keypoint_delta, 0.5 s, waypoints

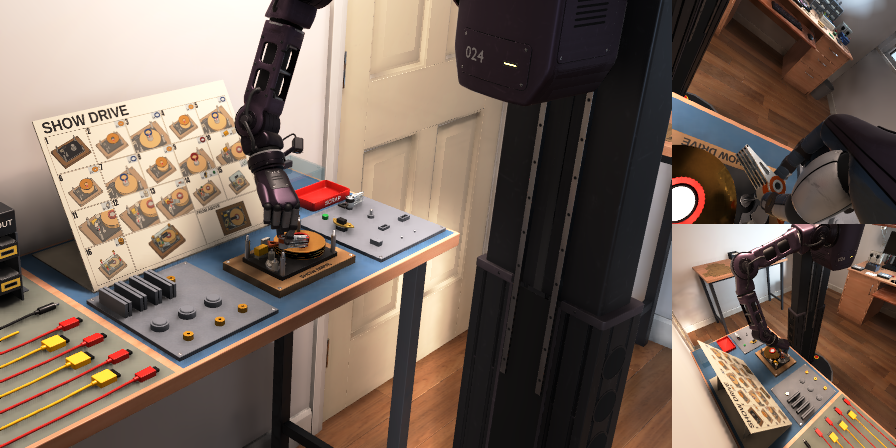R -54 671 1414, 0 100 -2, 47 -2 -88, 6, tips 13 26 104, 13 52 106, 6 37 53, -9 35 47, -18 35 43. Base. Camera 754, 2 41 91, 100 -6 0

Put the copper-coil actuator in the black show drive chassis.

R502508507501499483494498493t501511497i502489496m500500501r500500500l500500500 B500500500
